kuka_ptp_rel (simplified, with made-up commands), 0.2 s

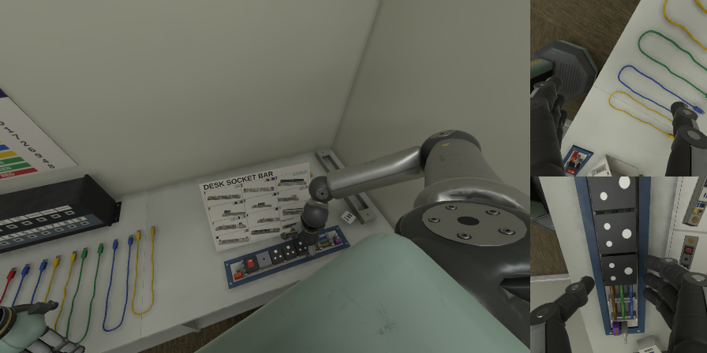R joints 54 67 -100 118 -55 -32 144, 312 -318 78, 2 0 -100, 98 -21 2, 59, tips 0 -39 145, 23 38 147, 0 38 147, -23 38 147. L joints 100 71 -124 117 -66 -7 -32, 401 382 211, -1 -1 -100, 96 26 -1, 126, tips 0 76 145, 23 -74 147, 0 -74 147, -23 -74 147. Torso joints 917. Base. Head -30 50. Camera 121 -39 839, 56 -32 -77, -50 -87 0

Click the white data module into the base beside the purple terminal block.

R: PTP_REL {A1 1.07, A2 0.64, A3 0.98, A4 3.81, A5 -3.65, A6 -0.60, A7 3.92}
R: GRIP(59.0)
L: PTP_REL {A1 0.00, A2 -0.07, A3 0.01, A4 -0.05, A5 -0.01, A6 0.04, A7 0.02}
